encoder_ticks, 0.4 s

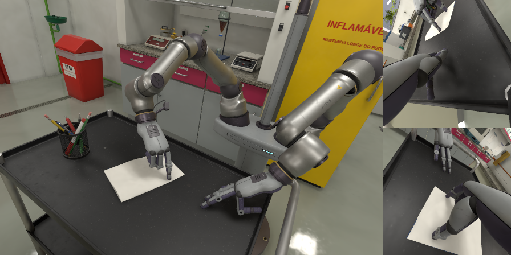R joints -2 48 66 17 52 -75, 618 -182 865, 0 0 -100, 42 91 0, 62, tips 19 -5 137, 28 111 138, 5 36 99, -11 31 88. L joints -12 42 95 2 16 -63, 597 121 840, 20 16 -97, -46 89 5, 35, tips 61 -114 82, 34 -160 104, 5 -170 110, -10 -25 88. Camera 1031 157 1340, -75 -42 -51, -54 83 11
2029,2590,2804,2241,2638,1193,62,19,-5,137,28,111,138,5,36,99,-11,31,88,1911,2523,3133,2076,2233,1334,35,61,-114,82,34,-160,104,5,-170,110,-10,-25,88

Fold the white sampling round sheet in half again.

1979,2566,2913,2177,2448,1418,62,19,-5,137,27,111,138,5,36,98,-11,31,88,1910,2525,3134,2053,2234,1355,34,62,-115,81,33,-160,104,5,-170,110,-10,-25,88
